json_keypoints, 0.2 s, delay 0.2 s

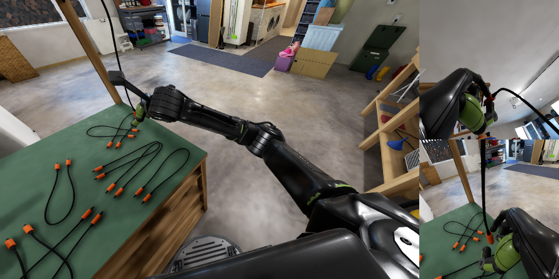R 514 150 195, 16 70 -70, 98 -17 6, 19, tips 17 23 106, 17 71 107, 6 44 75, -10 40 66, -21 39 60. L 560 194 668, 96 -28 0, 0 0 -100, 2, tips 18 -34 106, 19 -57 108, 7 -45 63, -10 -43 56, -22 -42 51. Base. Camera 101 -15 493, 65 -14 -74, -21 -98 0
{"right": {"points": [494.0, 66.4, 278.5, 494.3, 153.5, 193.7, 532.9, 146.6, 195.8], "thumb": [16.5, 23.1, 106.1], "index": [17.1, 70.8, 107.2], "middle": [6.2, 43.7, 74.7], "ring": [-10.0, 40.0, 65.7], "little": [-21.5, 39.2, 59.8]}, "left": {"points": [444.8, 227.2, 668.4, 560.0, 194.0, 657.3, 560.1, 194.0, 679.1], "thumb": [18.1, -34.2, 106.4], "index": [19.3, -56.8, 108.2], "middle": [6.5, -45.0, 62.9], "ring": [-9.8, -42.8, 55.8], "little": [-21.9, -42.0, 50.7]}, "base": [0.0, 0.0, 0.000]}

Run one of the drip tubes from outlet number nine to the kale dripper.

{"right": {"points": [494.1, 66.5, 278.6, 498.8, 152.7, 194.0, 528.5, 147.5, 195.6], "thumb": [17.5, 27.9, 106.1], "index": [17.2, 62.4, 107.3], "middle": [6.3, 43.7, 74.8], "ring": [-10.0, 40.0, 65.6], "little": [-21.2, 39.1, 60.0]}, "left": {"points": [444.9, 227.4, 668.5, 560.2, 194.1, 657.9, 560.2, 194.1, 678.4], "thumb": [18.6, -40.9, 103.8], "index": [20.4, -48.9, 103.2], "middle": [6.6, -44.7, 62.6], "ring": [-9.9, -42.5, 56.4], "little": [-21.2, -41.1, 51.4]}}
